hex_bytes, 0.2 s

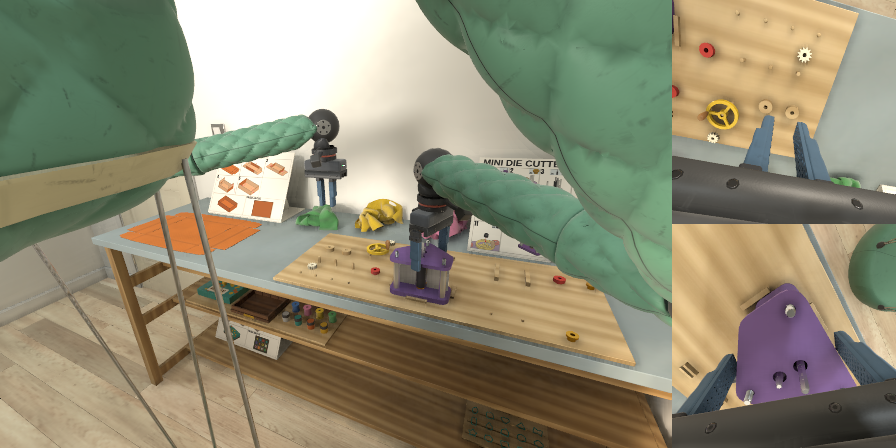R 203 354 680, 0 100 0, -73 0 -68, 105. L -38 268 882, 0 100 0, -89 0 45, 23. Base. Camera 458, -2 36 93, 100 5 0

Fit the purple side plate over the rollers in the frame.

8007FF8007ED8027FF000800800800800800800CB0800800800
